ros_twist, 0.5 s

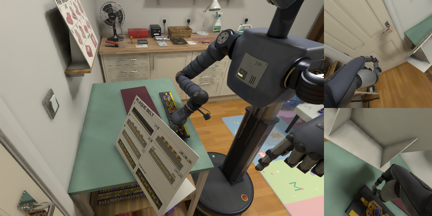R 402 -83 69, 1 -15 -99, 100 0 1, 0, tips 15 36 124, 16 57 126, 6 44 63, -10 42 56, -22 41 51. L 397 384 414, 0 0 -100, -100 0 0, 0, tips 33 -78 94, 28 -110 122, 5 -40 64, -10 -38 59, -22 -37 55. Base. Camera 729 474 718, -31 -72 -62, -93 37 3

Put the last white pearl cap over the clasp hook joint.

right_twist: {linear: {x: -0.075, y: -0.063, z: -0.046}, angular: {x: 0.00, y: 0.00, z: 0.00}}
right_gripper: {position: 0.000}
right_thumb: {thumb_x: 0.001, thumb_y: -0.007, thumb_z: 0.002}
right_index: {index_x: 0.000, index_y: 0.004, index_z: 0.002}
right_middle: {middle_x: 0.000, middle_y: 0.000, middle_z: 0.000}
right_ring: {ring_x: -0.002, ring_y: 0.002, ring_z: 0.000}
right_little: {little_x: 0.000, little_y: 0.000, little_z: 0.000}
left_twist: {linear: {x: 0.000, y: 0.000, z: 0.000}, angular: {x: 0.00, y: 0.00, z: 0.00}}
left_gripper: {position: 0.000}
left_thumb: {thumb_x: 0.000, thumb_y: 0.000, thumb_z: 0.000}
left_index: {index_x: 0.000, index_y: 0.000, index_z: 0.000}
left_middle: {middle_x: 0.000, middle_y: 0.000, middle_z: 0.000}
left_ring: {ring_x: 0.000, ring_y: 0.000, ring_z: 0.000}
left_little: {little_x: 0.000, little_y: 0.000, little_z: 0.000}
cmd_vel: {linear: {x: 0.000, y: 0.000}, angular: {z: 0.000}}
